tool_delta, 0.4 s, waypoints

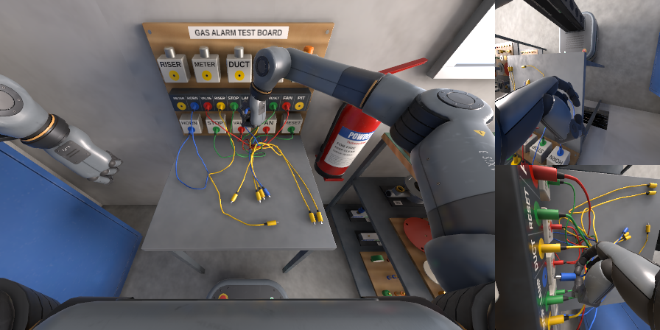R -19 352 521, -67 57 47, 39 82 -42, 0, tips 16 36 107, 24 52 109, 6 45 64, -14 43 56. L -372 327 280, -31 73 62, -63 -64 44, 6, tips 18 -30 108, 25 -62 109, 6 -44 75, -13 -40 67. Base. Head 0 50. Camera 1281, 0 76 65, 100 0 0

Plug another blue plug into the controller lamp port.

R502499502501500502501t502506497i500493495m500500500r500500500 L500500499500500500501t500501500i500500500m500500499r500500499 B500500500
